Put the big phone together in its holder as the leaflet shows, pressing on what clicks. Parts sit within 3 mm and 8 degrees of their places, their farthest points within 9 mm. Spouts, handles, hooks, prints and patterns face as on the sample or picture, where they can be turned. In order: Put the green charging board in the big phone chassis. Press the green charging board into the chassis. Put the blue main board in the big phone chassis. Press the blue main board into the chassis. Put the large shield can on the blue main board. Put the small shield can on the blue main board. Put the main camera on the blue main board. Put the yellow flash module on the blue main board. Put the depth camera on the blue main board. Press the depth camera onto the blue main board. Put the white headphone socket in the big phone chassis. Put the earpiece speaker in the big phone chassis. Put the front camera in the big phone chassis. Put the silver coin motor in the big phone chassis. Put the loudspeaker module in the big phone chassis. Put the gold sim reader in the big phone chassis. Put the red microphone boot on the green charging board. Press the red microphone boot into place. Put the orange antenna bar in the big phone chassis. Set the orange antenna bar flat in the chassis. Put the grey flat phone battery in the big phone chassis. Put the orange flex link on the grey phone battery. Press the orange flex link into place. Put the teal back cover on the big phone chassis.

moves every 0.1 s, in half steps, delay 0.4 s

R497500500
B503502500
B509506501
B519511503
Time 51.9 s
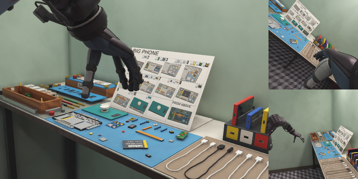C514 R488527372500600500571500570081t513490603i518589604m503590605r489590602l476588586e506458302

B528517504
B537523505
B544528505
B550531506
B554533507
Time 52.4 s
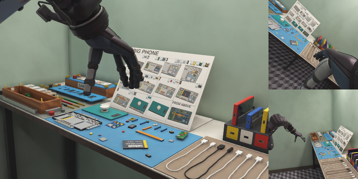C514 R488526377500600501571500571081t513490603i518589604m503590605r489590602l476588586e507458307

B557535508
B558537508
B558537508
B556535507
B552532507
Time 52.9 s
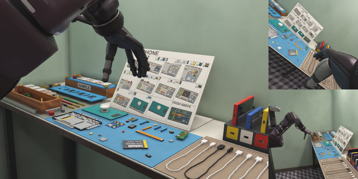C514 R494527409500600500569500572081t513490603i518589604m503590605r489590602l476588586e513458336

B547529506
B540525505
B533521504
B525516503
B516510502
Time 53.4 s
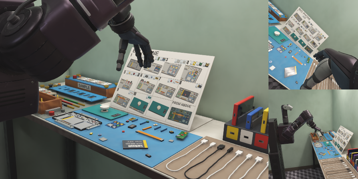C514 R499527445500600500567500574081t513490603i518589604m503590605r489590602l476588586e521458373

hold
hold
hold
hold
hold
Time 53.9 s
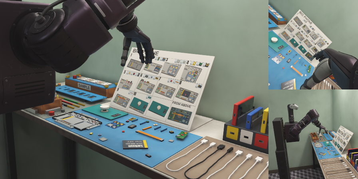C514 R501527462500600500566500575081t513490603i518589604m503590605r489590602l476588586e524458393

hold
hold
hold
hold
Ri499500500m500493500r500498500
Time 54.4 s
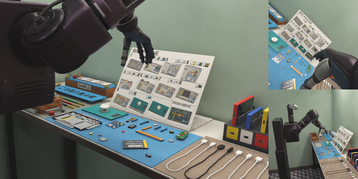C514 R501527461500600500566500575081t513490603i518589604m503590605r489590602l476588586e524458393

Ri497500500m500474495r500479500l501492504
Ri496500500m501455478r501454487l503466504
Ri496500500m502457461r502450465l506448486
Rm501475464r502467455l505456464
Rr501490469l503479463
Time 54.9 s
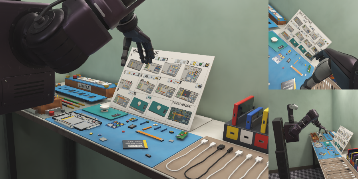C514 R501527461500600500566500575081t513490603i517589604m503585605r489588602l476588586e524458393

Rm501498492r501499486l500497479
Rm500499498r500500496l500500494
Rr500500498l501500498
R497500495r500500499 B502501500
R496500486l500500498 B505503500
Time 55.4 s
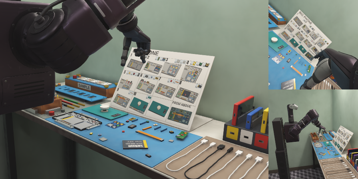C514 R501527461500600500566500575060t513489603i513588604m505537564r491534559l482532556e524458393

R496500483 B508506500
R496500483 B509507500
R496500486l500501499 B508506500
R497500487 B506504500
hold
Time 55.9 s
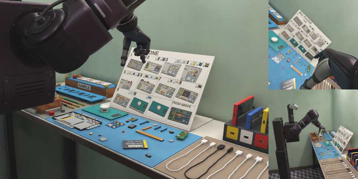C514 R501527461500600500566500575060t513489603i513588604m505536563r492534556l482532551e524458393

hold
R497498497
R496498499
hold
hold
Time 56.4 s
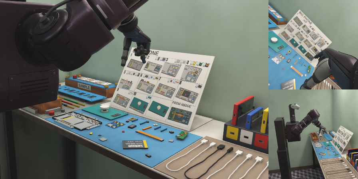C514 R501527462500600500566500575060t513489603i513588604m505536563r492534556l482533550e525458394

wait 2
R497500500
R493502499499500504500
R487508500497502510500
R480514499493502518500
R471518497491504526500e506510505
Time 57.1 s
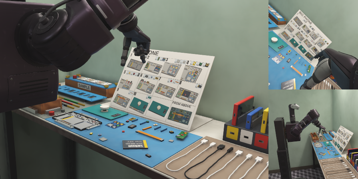C514 R501527461500600500566500575060t513489603i513588604m505536563r492534556l482533550e525458394

R461520497490506534500e507512504
R451520496488508542500e511516506
R443518497488510549500e515522507
R436512502488512558500e518526507
R431504508488516565500e518530507
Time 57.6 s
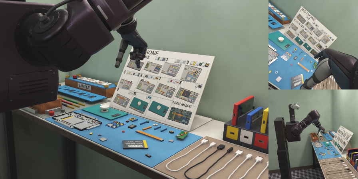C514 R496530461484599495567514573060t513489603i513588604m505536563r492534556l482533550e526460395

R428492515490520572500e518532507
R430478525492526576500e521536507
R435462537492532582500e521538507
R448450553492540585500e522546508
R470442568491548586500e521548507
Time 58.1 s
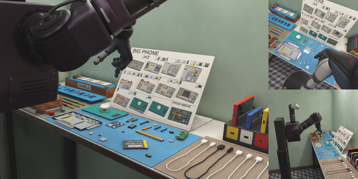C514 R478532461438578490557554562060t513489603i513588604m505536563r492534556l482533550e530465397

R495436581491556589500e520550504
R525438593491564589500e520554504
R556450598488570586500e519552502
R591470601484578583500e516554503
R620496596476584579500e517556496
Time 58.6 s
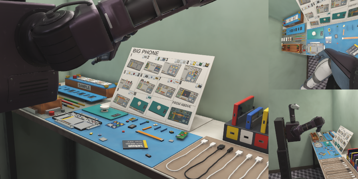C514 R465519475403514517520588543060t513489603i513588604m505536563r492534556l482533550e535475400

R641526583470586574500
R654560565463588570500
R656590540455588567500e509554495
R655614514448586563500e507552495
R647630489445584561500e505548494
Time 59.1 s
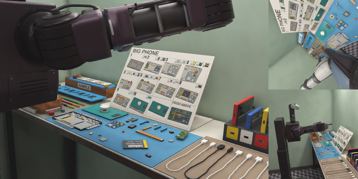C514 R488509502447460575476592531060t513489603i513588604m505536563r492534556l482533550e539488401

R636630467443582559500e504542493
R619620450443578559500e502540494
R596610437445574561500e501534496
R573600428448568563500e500532497
R545586423449560565500e499528494
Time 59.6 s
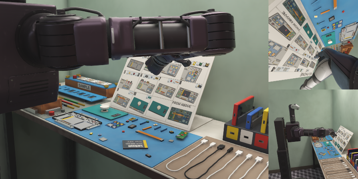C514 R531537508534494594445580525060t513489603i513588604m505536563r492534556l482533550e541502399

R518572422452550564500e498528496
R496558429459542562500
R483544436463536560500
R473530444469528557500
R470516455474522554500
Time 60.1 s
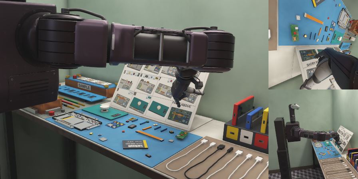C514 R553566488563562547422554532060t513489603i513588604m505536563r492534556l482533550e541511398

R469508462479518547500
R471502469484514541500
R476498475486510535500
R480494483491508529500
R483494489493506521500
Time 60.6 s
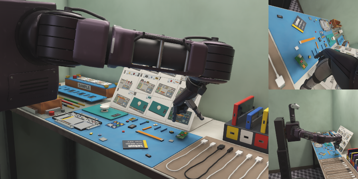C514 R547576472528595511412521543060t513489603i513588604m505536563r492534556l482533550e541517397

R491494492497504513500
hold
R496498499499500502500
hold
hold
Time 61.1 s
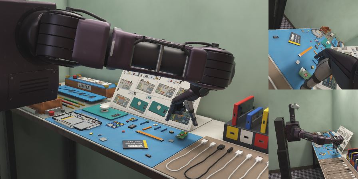C514 R541576467502600500413501549060t513489603i513588604m505536563r492534556l482533550e541520396

hold
hold
hold
R496498499
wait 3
R504506508t500508501i500492499
